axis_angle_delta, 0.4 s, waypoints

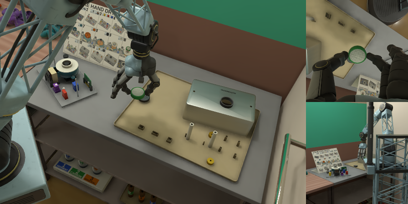R 583 182 1016, 0 0 -100, -90 44 0, 52, tips 0 -37 176, 30 95 176, 0 38 178, -30 95 176. Base. Camera 196 -561 1823, 37 59 -72, 89 -44 9

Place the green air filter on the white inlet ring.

position: -7.4 13.3 0.0; rotation: 0.08 0.00 -1.00 1.7; gripper: 3.7; thumb: 0.0 0.6 -0.1; index: 0.0 0.1 -0.1; middle: 0.0 -1.0 -0.2; ring: 0.0 0.0 0.0
base: 0.0 0.0 0.0
